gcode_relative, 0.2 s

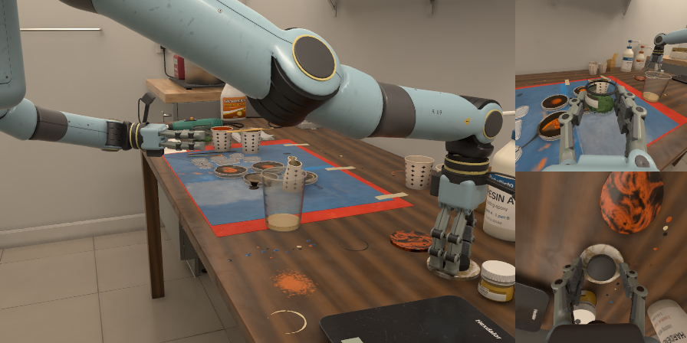R 432 -680 778, 0 0 -100, 93 -36 0, 60. L 619 -97 885, 34 -94 -1, -94 -34 0, 47. Camera -356 -695 1144, 87 41 -29, 42 -91 0

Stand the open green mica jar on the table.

T1 G91 G1 X0.0 Y0.3 Z4.7
T2 G91 G1 X0.0 Y0.0 Z0.0 A0.0 B0.0 C0.0 S37.1
